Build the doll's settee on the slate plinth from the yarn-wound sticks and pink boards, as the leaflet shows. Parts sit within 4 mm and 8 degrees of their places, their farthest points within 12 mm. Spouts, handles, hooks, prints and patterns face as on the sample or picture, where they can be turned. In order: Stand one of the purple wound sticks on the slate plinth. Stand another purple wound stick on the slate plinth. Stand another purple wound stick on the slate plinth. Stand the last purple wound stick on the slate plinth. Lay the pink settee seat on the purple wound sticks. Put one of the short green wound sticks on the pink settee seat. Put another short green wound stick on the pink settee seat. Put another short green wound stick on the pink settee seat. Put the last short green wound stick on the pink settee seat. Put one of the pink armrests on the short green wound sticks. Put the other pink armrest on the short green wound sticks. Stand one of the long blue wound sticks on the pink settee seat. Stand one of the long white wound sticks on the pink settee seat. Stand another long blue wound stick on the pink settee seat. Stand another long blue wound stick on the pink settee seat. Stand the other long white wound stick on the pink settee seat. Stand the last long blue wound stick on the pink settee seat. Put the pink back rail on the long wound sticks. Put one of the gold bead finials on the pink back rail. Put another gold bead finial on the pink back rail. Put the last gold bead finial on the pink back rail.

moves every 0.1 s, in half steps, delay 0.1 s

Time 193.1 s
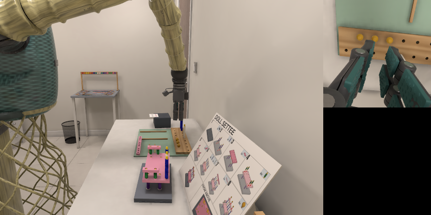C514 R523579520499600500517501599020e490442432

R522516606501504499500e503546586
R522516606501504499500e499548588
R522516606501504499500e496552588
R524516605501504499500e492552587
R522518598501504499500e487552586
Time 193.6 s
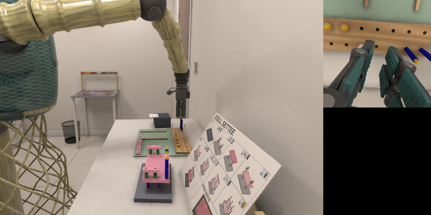C514 R528583549498600500520500598020e490455456

R519520587501504499500e485552576
R513524560e487542553
R510524531501502496500e494532527
R503516508e499516510
Re500500500
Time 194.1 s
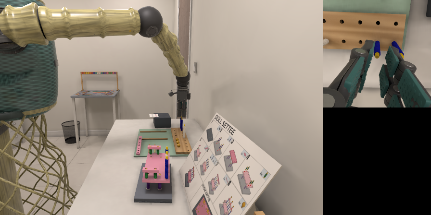C514 R531589566499600500523500597020e487468473

R501498499
R500498500500500500500
R500500500
R500502500
R501512499
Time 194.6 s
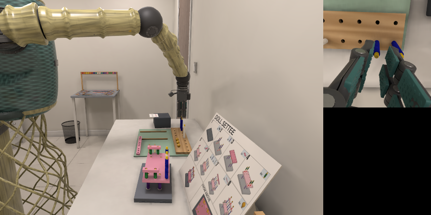C514 R531589566499600501523500597020e487469473

R501524499
R500538500
R501546501
R500540500
R499528499
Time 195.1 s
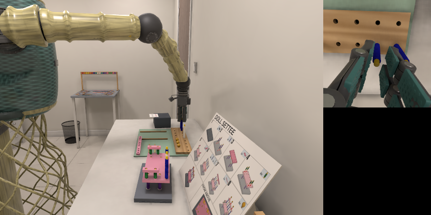C514 R532598566499600501523500597020e486474475

R500518500
R500514500
R500508500
hold
R500498500500500500486
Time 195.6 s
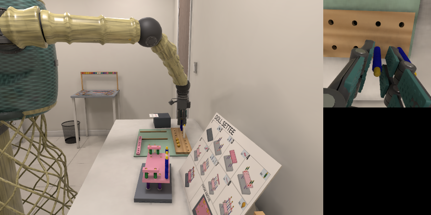C514 R532602566499600501523500597020e486478476

hold
hold
hold
hold
R500500500500500500497
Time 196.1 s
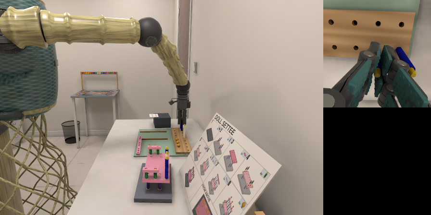C514 R532602566499600501523500597005e486478476

hold
hold
R500484500e503492494
R498464496e506478487
R495448482
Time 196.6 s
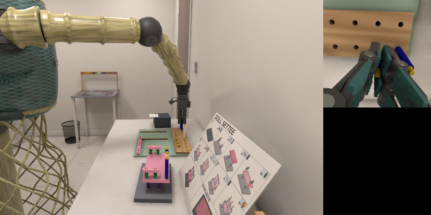C514 R532600566499600501523500597004e486477476

R491444459500498500500
R484456431500496500500
R480468406500496500500e517436416
R476480395500496503500
R476486392500494503500
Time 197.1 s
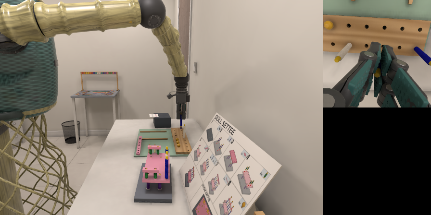C514 R528589549500600501521499598004e489461462

R475488394499494501500e505452413
R475488394499496501500e503456413
R475488394499496501500e500460414
R476488392499496501500e496460415
R476488392499494501500e493464415
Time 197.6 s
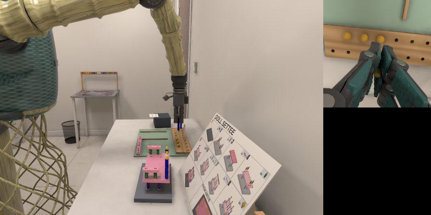C514 R522585521500600501516499599004e491448439

R476488392e489464414
R475488394499496501500e486468414
R475488394499494501500e483470412
R476488392499494501500e480472412
R478488394499496501500e477474412
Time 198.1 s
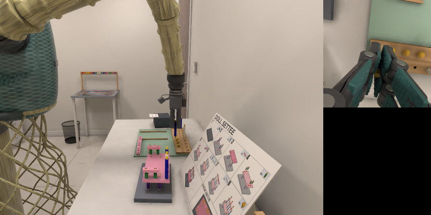C514 R516582492500600501511499599004e488438415

R476490395499496501500e474478412
R476490395500496500500e470478414
R476488395499496499500e466478413
R475486394497494500500e463484410
R476488395499494501500e459488409
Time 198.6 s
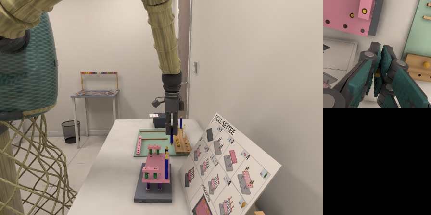C514 R511579463500600501507499600004e481432391

R476494398499496501500e457492413
R480508412499496501500e465500428
R485522430e479510452
R492530461e496514480
R496530486e509516502
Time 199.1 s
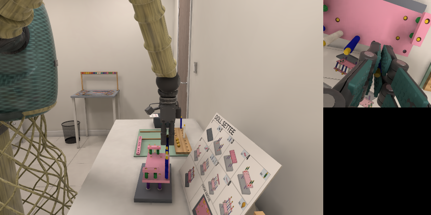C514 R506581439499600501504499600004e471431370

R499518499499498499500e509510508
R499506501
hold
hold
R501502501
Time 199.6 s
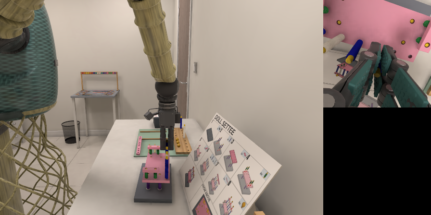C514 R506584438500600500503500600004e472433370

R501506501
R499506501
R499504501
R499502501
R500502500500508500500
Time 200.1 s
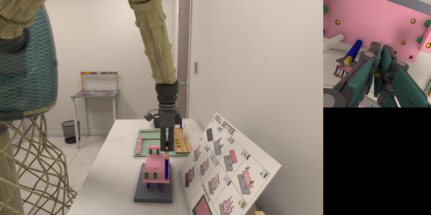C514 R506586439500600500503500600004e473434370

R500502500500544500500
R499502501500580500500e504490517
R499500501500598500500
R499500501500596500500e504486520
R500498500500534500500
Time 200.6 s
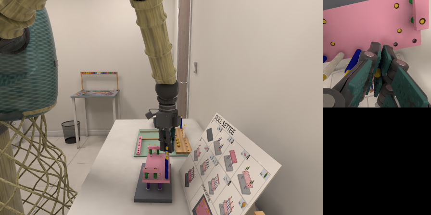C514 R506586439500600501558500582004e474432374

R500500500500454500500e499510489
R500500500500410500500e498518479
R500500500500398500500e496520478
R499502501500396500500e496516483
R499500501499394499500e498512487
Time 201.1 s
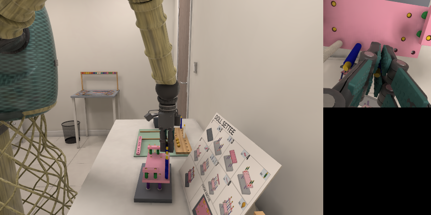C514 R506586438500600501509499600004e474434371

R499500501499392499500e498510487
R499500501499392499500e498510490
R499502501500444497500
R499502501500526497500
R499502501501582499500e503494508
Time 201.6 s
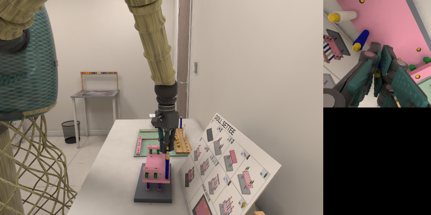C514 R506587439501600501441500581004e473436368

R499502501501598499500e503496508
R499502501503600497500e502494507
R497502500503598497500
R499500499504598498500e500494506
R499500501504598498500e500498503
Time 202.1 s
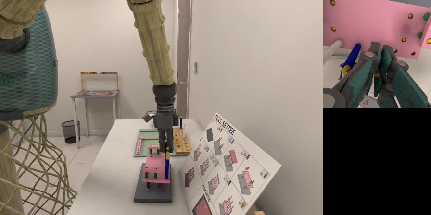C514 R505587439503600500526499597004e474434371

R499502501504594498500
R499502501501530499500e502498507
R499502501497448497500e501500501
R497502500494402497500e501500501
R497502500493392499500e502498504
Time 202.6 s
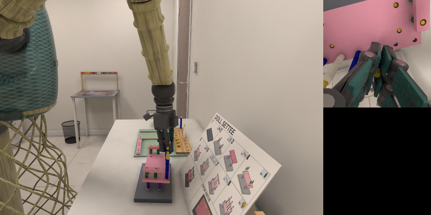C514 R505587439505600500544498590004e474433372

R499502501493394499500e500500503
R499502501494396500500
R500502500494396500500e502498504
R500502500493398502500e503500503
R500502500497452500500
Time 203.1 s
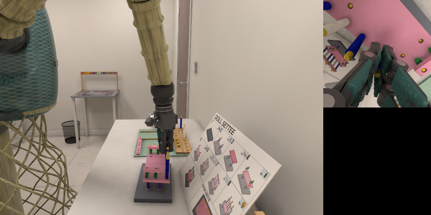C514 R505587439506600500450503587004e474432373

R500502500503532500500
R499502501506586500500e500504497
R499502501506602500500
R499502501506604500500e500504497
R499502501506604500500
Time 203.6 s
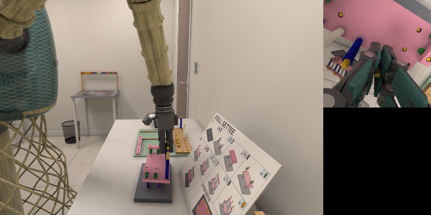C514 R505588439506600500493500600004e474433373

R499502501506604500500e500506494
R499500501506604500500
R500500500506578500500
R500500500501500501500e500504494
R499500501496432502500e501502499
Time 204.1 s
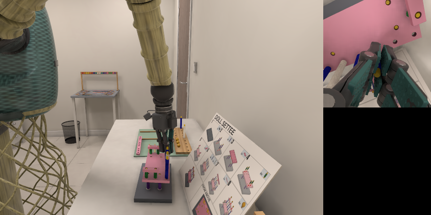C514 R505588439506600500566496575004e474433372

R499500501494402500500
R499500501494398500500e500498503
R500500500494400503500
R500500500494404503500e501504499
R501500501496406504500
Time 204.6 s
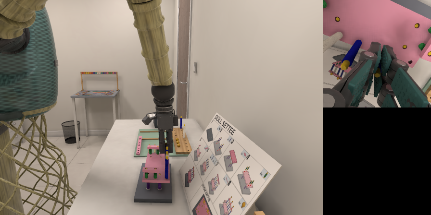C514 R505588439504600500484501599004e474433373

R501500501497406506500e500510492
R503500500499444504500
R503500500500522503500
R503500500500582503500e503498508
R501500501500602503500
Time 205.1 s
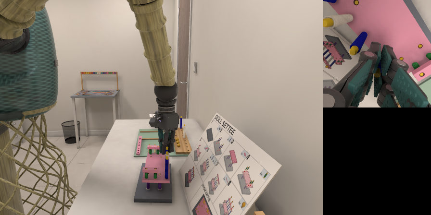C514 R505588439501600500455500589004e474434372

R499500501501588501500
R499500501500548500500
hold
hold
R500500500500500500514
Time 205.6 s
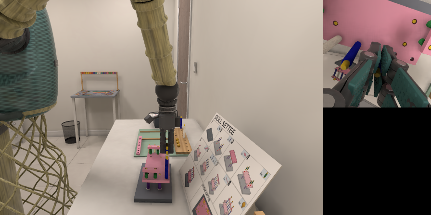C514 R506588439500600500503500600004e475432375

hold
hold
R499498501
R499498501e498504493
hold
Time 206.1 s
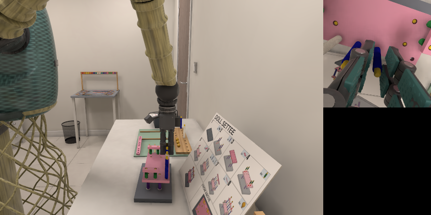C514 R506588439500600500504500600020e475432375

hold
hold
hold
R499482501
R499462501
R500438503e473466479
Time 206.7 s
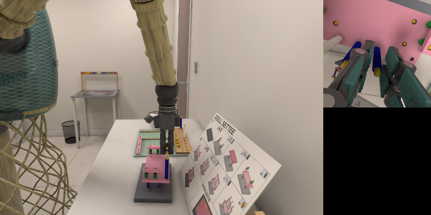C514 R506587439500600500503500600020e474432374

R502424510e468462476
R509432532500502500500e483466501
R517452559500504500500e504476531
R526478585499504501500e529492564
R529498599499506501500e543506584
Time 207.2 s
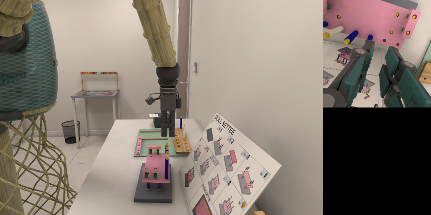C514 R507570445500600501505499600020e470423373

R532512605500506500500e546514593
R529518605501506499500e544520591
R528520603501506499500e541528589
R531520603500506500500
R532522605500506500500
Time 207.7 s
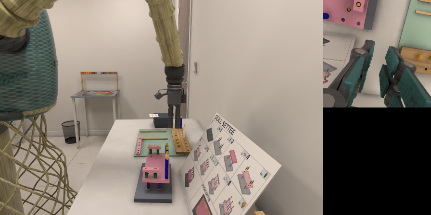C514 R515573472499600500510500599020e481427397

R532520605501506499500e528532585
R531520603501506499500e525538579
R531520600501506499500e523540582
R531520603501506499500e518538584
R532520605501506499500e516542584
